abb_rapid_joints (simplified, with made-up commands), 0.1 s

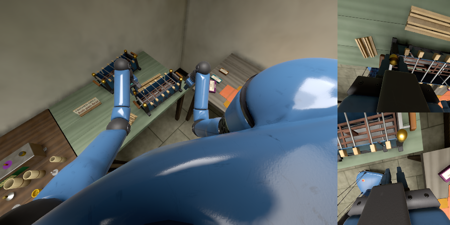R joints 26 12 112 15 -111 -37, 499 -363 159, 29 12 -95, 31 -95 -3, 19. L joints -23 40 70 0 -110 39, 610 -6 168, 1 0 -100, 28 -96 0, 25. Torso joints 705. Base. Camera 86 -26 810, 39 -18 -90, -42 -91 0
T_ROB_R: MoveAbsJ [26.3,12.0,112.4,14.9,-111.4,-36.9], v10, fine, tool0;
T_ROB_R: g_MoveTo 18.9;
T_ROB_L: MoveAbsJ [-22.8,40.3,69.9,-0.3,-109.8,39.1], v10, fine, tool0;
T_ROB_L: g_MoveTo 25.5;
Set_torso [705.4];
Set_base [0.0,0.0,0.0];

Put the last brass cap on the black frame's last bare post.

T_ROB_L: MoveAbsJ [-22.8,39.9,69.2,-0.3,-108.9,39.1], v50, fine, tool0;
T_ROB_L: g_MoveTo 0.3;
Set_base [0.0,-0.2,0.0];
